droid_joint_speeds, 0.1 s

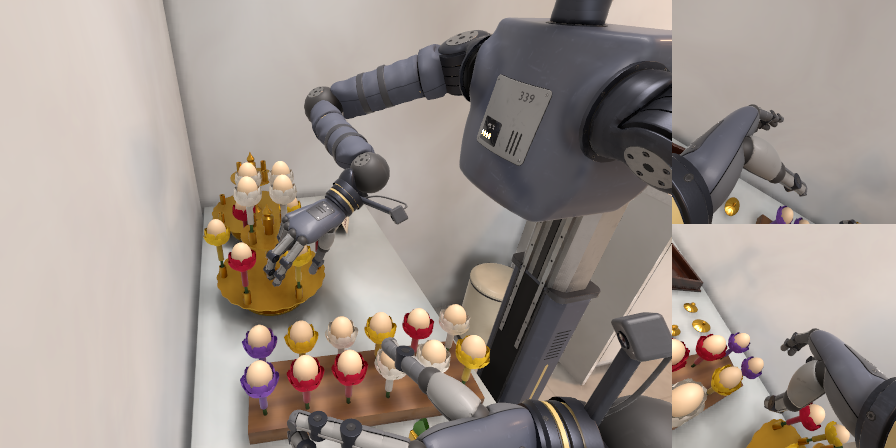R joints 66 33 -98 125 3 -74 75, 473 -12 260, 38 2 -93, 81 47 34, 77, tips 15 0 124, 24 93 126, 6 93 126, -10 40 66, -22 39 60. L joints -40 62 24 124 51 -1 90, 479 323 407, 54 -83 -16, -84 -53 -10, 96, tips 15 12 123, 21 -106 124, 4 -106 125, -13 -107 122, -28 -104 102. Torso joints 824. Base. Camera 554 507 691, -24 -81 -53, -96 26 3

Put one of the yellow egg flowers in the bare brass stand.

[-0.19, -0.04, -0.22, -0.38, -0.44, 0.82, -0.04, 0.19, 0.000, 0.000, 0.000, 0.000, 0.000, 0.000, 0.000, 0.000, 0.000, 0.000, 0.000, 0.000, 0.000, 0.000, 0.000, 0.01, -0.01, 0.01, 0.02, 0.00, -0.02, 0.00, 0.00, 0.000, 0.000, 0.000, 0.000, 0.000, 0.000, 0.000, 0.000, 0.000, 0.000, 0.000, 0.000, 0.000, 0.000, 0.000, -0.003, 0.000, 0.000, 0.00]
